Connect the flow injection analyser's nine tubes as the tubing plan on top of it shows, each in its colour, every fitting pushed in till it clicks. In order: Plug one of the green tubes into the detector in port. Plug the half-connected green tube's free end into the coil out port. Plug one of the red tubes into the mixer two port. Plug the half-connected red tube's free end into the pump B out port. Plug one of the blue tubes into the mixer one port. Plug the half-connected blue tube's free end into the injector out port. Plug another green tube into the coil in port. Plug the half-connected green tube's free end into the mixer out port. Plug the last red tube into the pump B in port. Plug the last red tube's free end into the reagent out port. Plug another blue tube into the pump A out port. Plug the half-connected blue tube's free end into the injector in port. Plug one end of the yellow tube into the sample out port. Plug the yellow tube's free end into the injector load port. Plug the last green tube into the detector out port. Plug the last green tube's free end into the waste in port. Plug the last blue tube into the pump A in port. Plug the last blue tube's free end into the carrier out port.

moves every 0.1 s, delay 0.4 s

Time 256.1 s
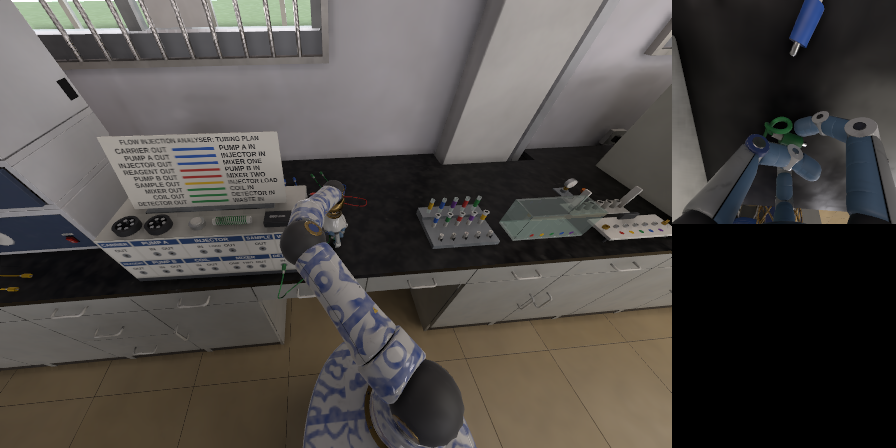C547 R500689404500600500597500474029t500528603i517510633m483511633e486599329 E495547

Rt500500499i483501488m517500488
Rt500500498
Rt500499496
hold
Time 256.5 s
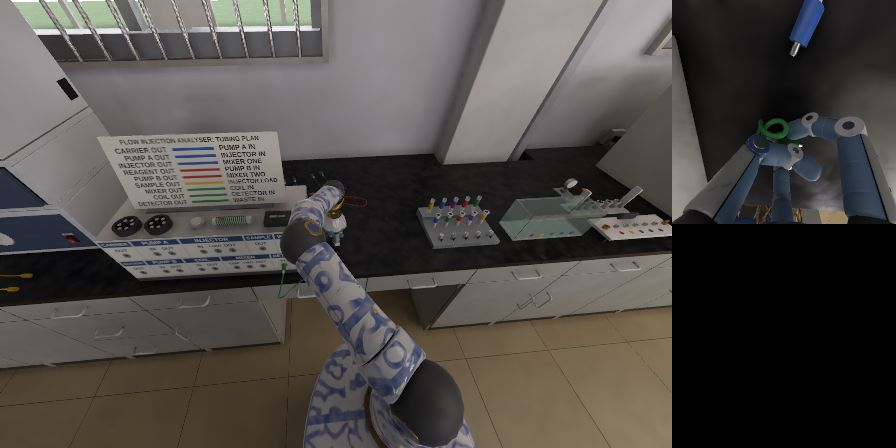C547 R500688404500600500597500474019t500528603i512502629m488502629e486599329 E495547

hold
R503494499500498500500
R508488498500497500500
R518490496500494500500
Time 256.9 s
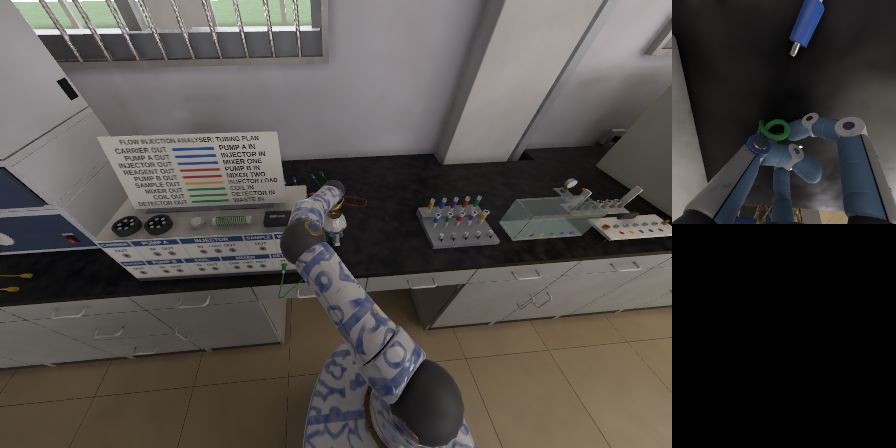C547 R500688404500600500597500474018t500528600i512503628m489503627e486599329 E495547

R527495494500490500500
R531497493500489500500
R532497493499489500500e508493503
R532497493499489500500
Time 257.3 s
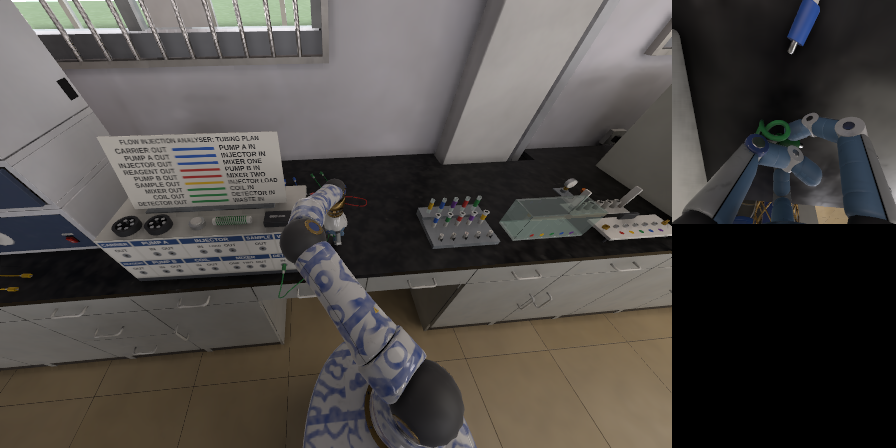C547 R501687404500600500597500476018t500527598i512503628m489503627e487597328 E495547

R532498493500488499500
R532498493500489499500
R532497492500490500500
R531498492499492500500
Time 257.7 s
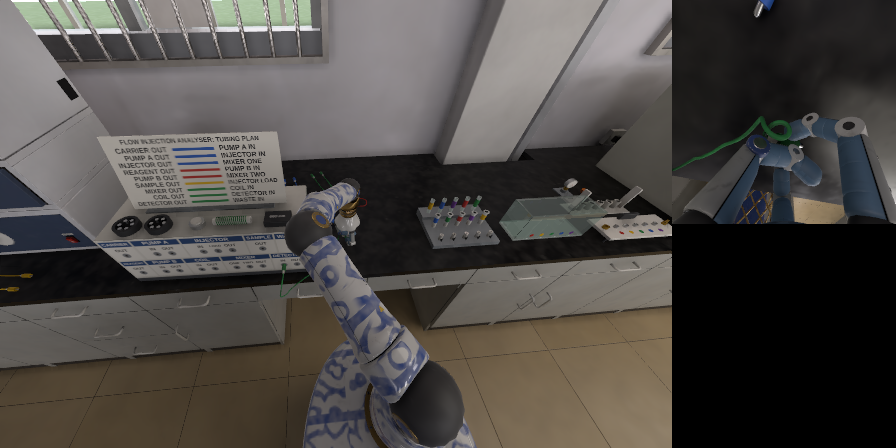C547 R514684401499600500600501491018t500527598i512503628m489503627e490593330 E495547

R530499490499494500500
R531500489500495500500e510496504
R531499489500496500500
R531499489500496499500
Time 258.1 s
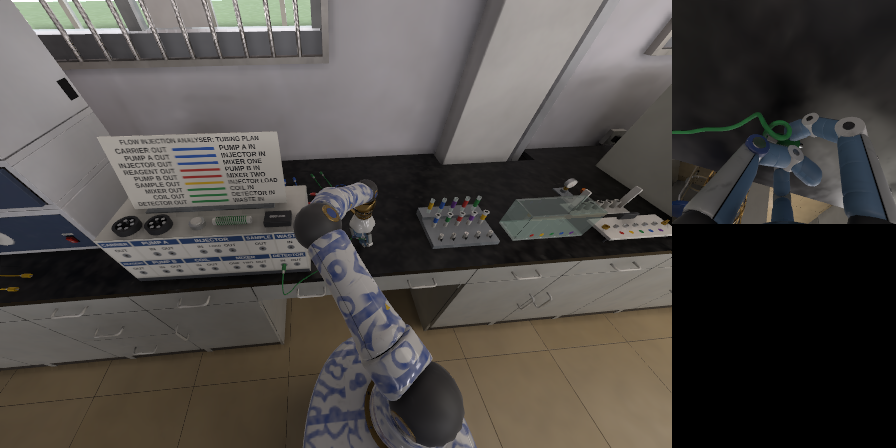C547 R528684398500600500600500508018t500527598i512503628m489503627e495589331 E495547

R530500489500496499500
R530500489500497500500
R531499489499497500500
R530499489499496500500
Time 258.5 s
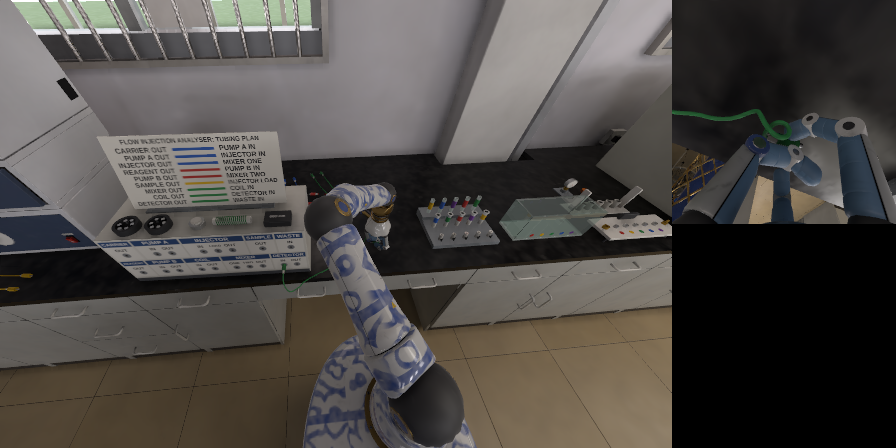C547 R541683394499600500599501516018t500527599i512503628m489503627e501586333 E495547

R529500489500496499500
R525500491500497499500e511499504
R519500493500498500500e509501504
R510500497
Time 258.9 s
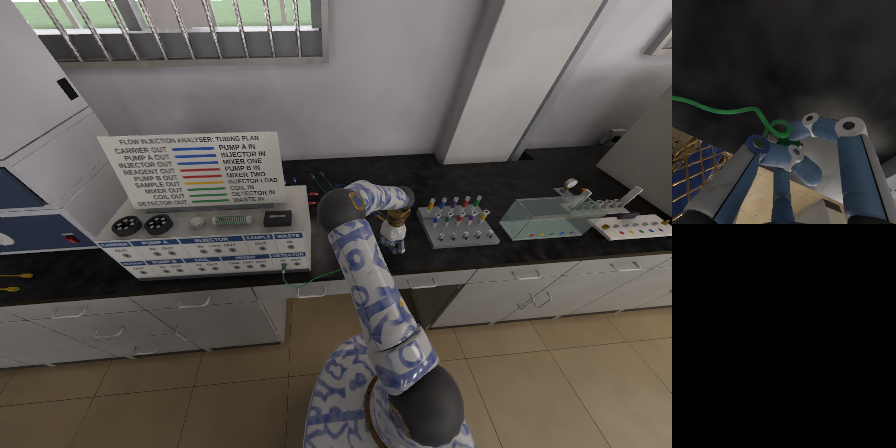C547 R554683390500600500598500521018t500527598i512503628m489503627e507583335 E495547

hold
hold
hold
hold
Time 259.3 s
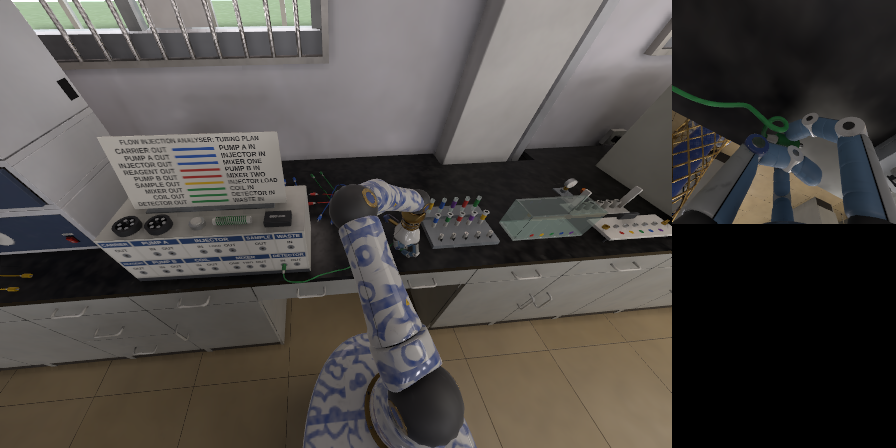C547 R565683386500600500597500526018t500527598i512503628m489503627e513583337 E495547

hold
R505500501
R510500502
R512500503
R510500502
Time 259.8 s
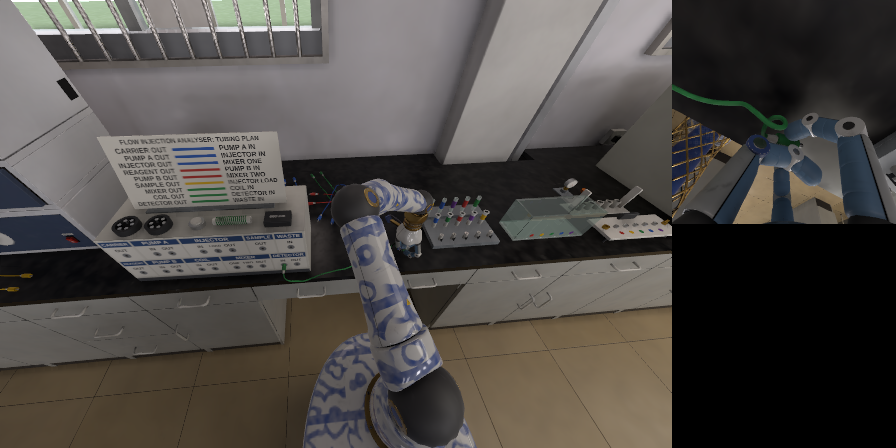C547 R566683386500600500597500526018t500527598i512503628m489503627e513583337 E495547

R506499501
hold
hold
R500500500
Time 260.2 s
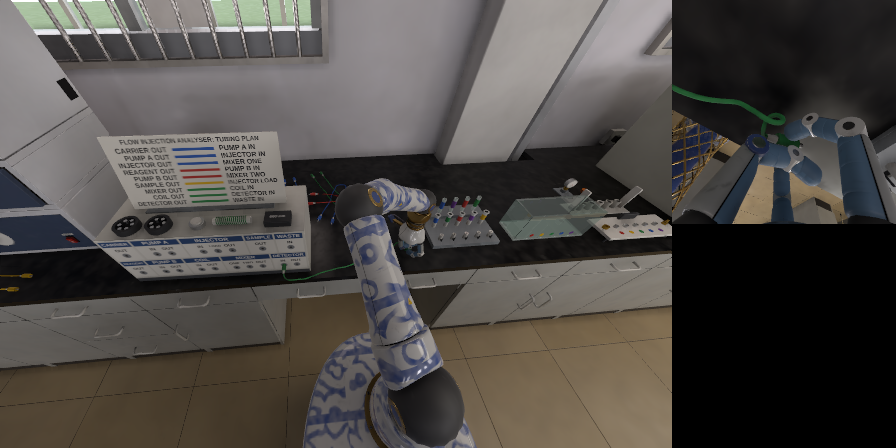C547 R569683387500600500597500526018t500527598i512503628m489503627e515583339 E495547

hold
hold
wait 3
R506500502
R511500503
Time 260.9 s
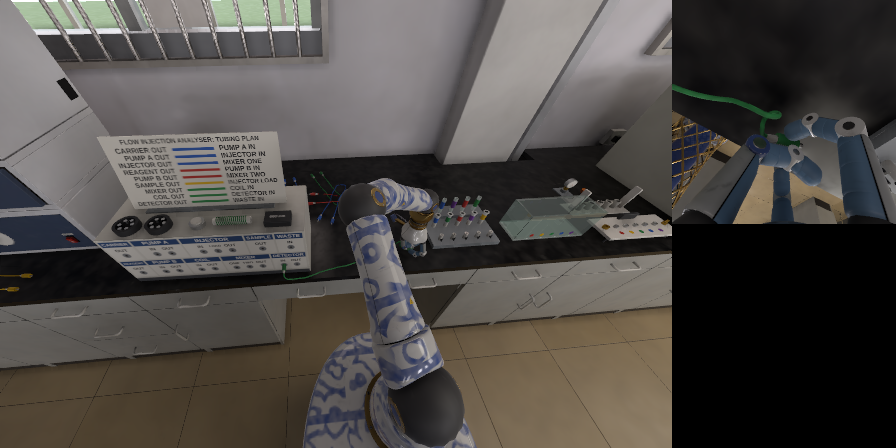C547 R571683387500600500597500526018t500527598i512503628m489503627e517584339 E495547

R513500503
R511499503
R507500502
R503500501
hold
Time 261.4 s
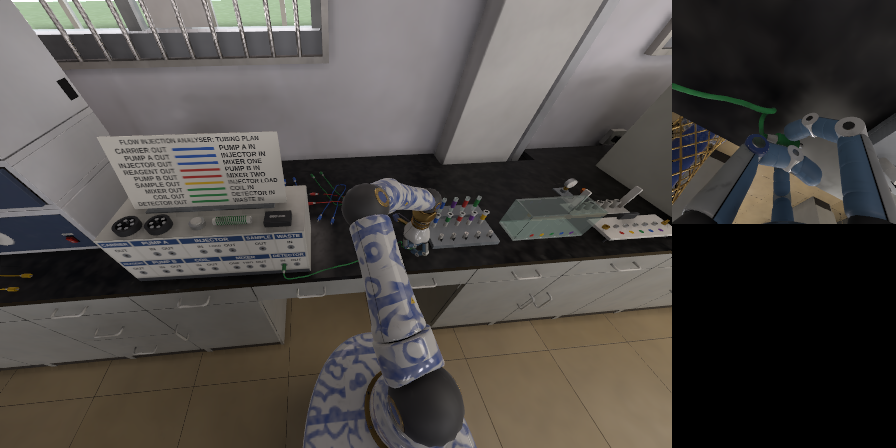C547 R573683388500600500597500526018t500527599i512503628m489503627e518584340 E495547

hold
hold
hold
hold
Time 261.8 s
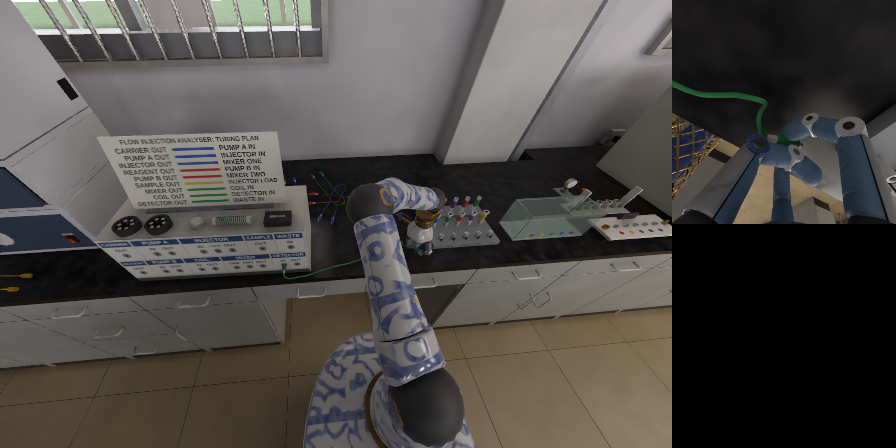C547 R576683388500600500597500526018t500527598i512503628m489503627e521585341 E495547

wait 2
R505500500
R511500500
R513500501
R512500501500501500500
R507500500
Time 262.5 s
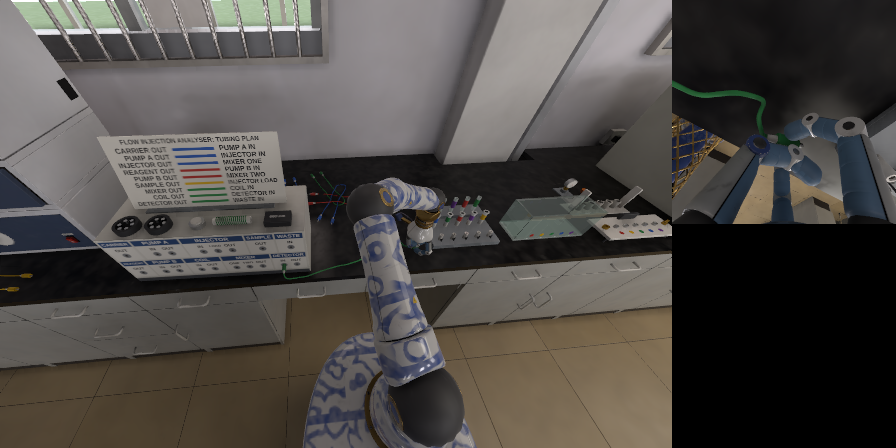C547 R576683388500600500597500526018t500527599i512503628m489503627e521585341 E495547

hold
hold
hold
hold
